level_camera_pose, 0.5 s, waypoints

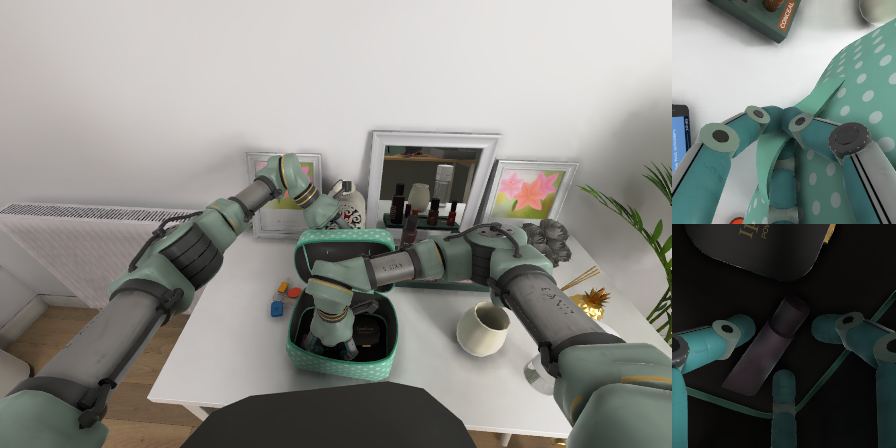R -7 613 276, 0 100 0, -18 0 -98, 46, tips 0 -31 147, 27 15 147, -27 15 147. L 34 481 481, 62 76 -17, 60 -61 -51, 0, tips 0 5 148, 5 -4 148, -9 -7 149. Base. Camera 1390, 0 66 75, 100 0 0
R498653319500600500482500402046t500500500i500500500m500500500 L508620370562576483560439449000t500500500i500500500m500500500 B500500500

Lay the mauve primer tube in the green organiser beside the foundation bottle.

R498655319500600500483500401036t500505500i496497500m505497500 L508620370563576483560439449044t500470479i465521467m536522468
